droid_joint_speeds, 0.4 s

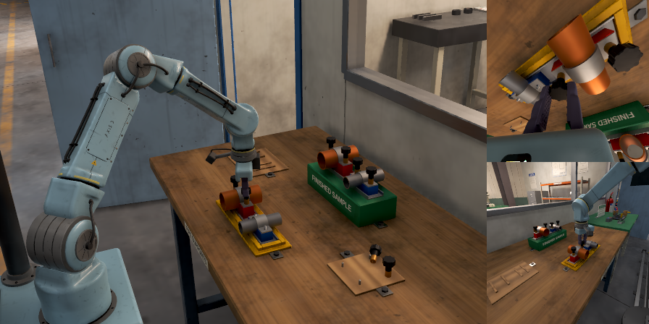R joints -46 40 -33 98 12 58 7, 543 215 98, 0 0 -100, 37 93 0, 24. Torso joints 531. Base. Camera 99 -1048 774, 30 86 -41, 93 -35 -6

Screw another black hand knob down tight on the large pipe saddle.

[-0.29, 0.21, -0.59, -0.03, 0.40, 0.28, 1.70, 0.76, 0.000, 0.000, 0.000, 0.000]
